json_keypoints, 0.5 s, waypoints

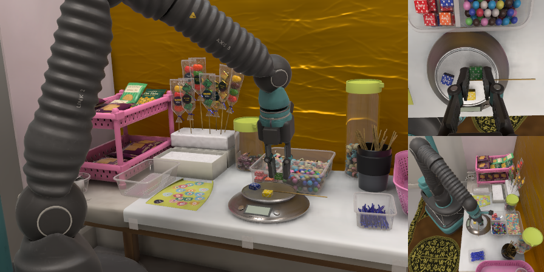R 556 51 79, 15 16 -98, 71 -70 0, 20. Camera 61 -821 418, 33 91 -24, 93 -35 -5
{"arm": {"points": [537.9, 32.1, 196.1, 542.0, 64.7, 79.0, 570.1, 36.9, 78.9]}}

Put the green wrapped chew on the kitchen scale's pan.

{"arm": {"points": [537.6, 31.9, 181.9, 542.6, 62.7, 64.5, 568.8, 36.6, 64.6]}}
